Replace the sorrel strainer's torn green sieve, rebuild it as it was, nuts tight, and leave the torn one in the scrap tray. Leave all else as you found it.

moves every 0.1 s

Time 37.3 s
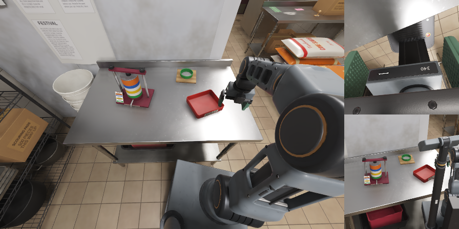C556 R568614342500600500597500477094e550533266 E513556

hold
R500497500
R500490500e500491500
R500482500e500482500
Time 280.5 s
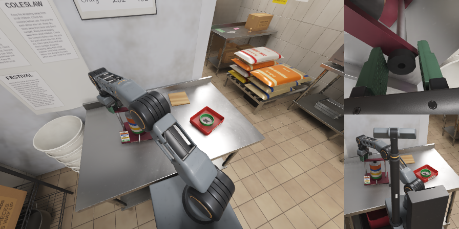C548 R422625374500600500449500414039e483568316 E482548

R501499500500493500500
R501500500500481500500
R500500500500467500500
R500500500500454500500
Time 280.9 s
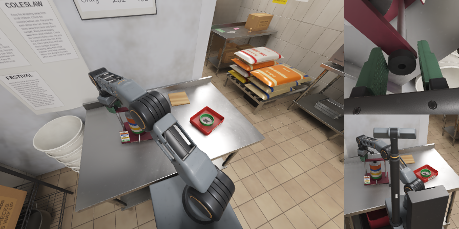C548 R422625374500600500466500406039e483568316 E482548

R500499500500447500500
R500500500500444500500
R500500500500444500500
R500500500500444500500
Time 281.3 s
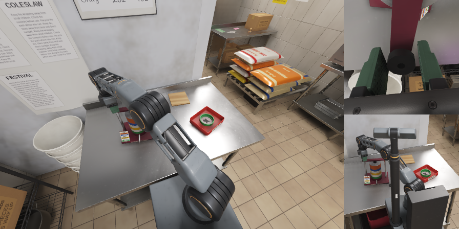C548 R422625374500600500552500415039e483568316 E482548

R500499500500445500500
R500500500500444501500
R500500500500444501500
R501500500501444500500
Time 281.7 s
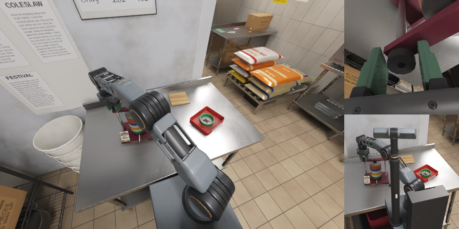C548 R422625374500600500598500480039e483568316 E482548

R500500500501444500500
R500500500500444500500
R500500501500445500500
R500500501500445500500
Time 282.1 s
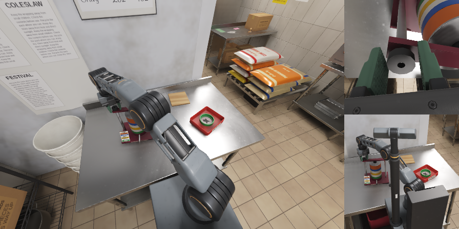C548 R422625374500600500581500558039e483568316 E482548

R500500500500445500500
R500500499501444500500
R500499500501444500500
R500499500500445500500
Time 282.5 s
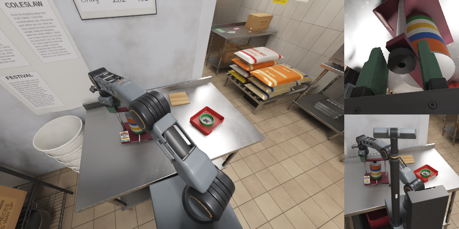C548 R422625374500600500512500599039e483568316 E482548

R500500500500445500500
R501500500500444500500
R501499500500444500500
R500500500500445500500
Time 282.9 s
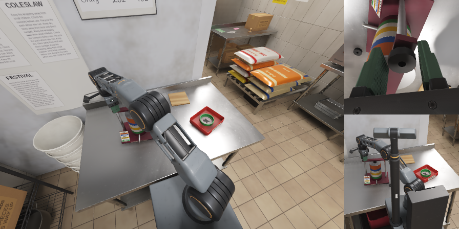C548 R422625374500600500444500583039e483568316 E482548

R500501500501444500500
R500500500501444500500
R500499500500445500500
R500500500500444500500
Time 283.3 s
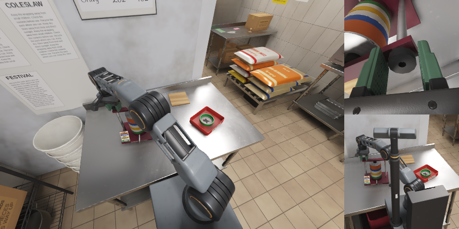C548 R422625374500600500400500504039e482568316 E482548

R500500500500450500500
R500499500500460500500
R500500500500474500500
R500500500500488501500
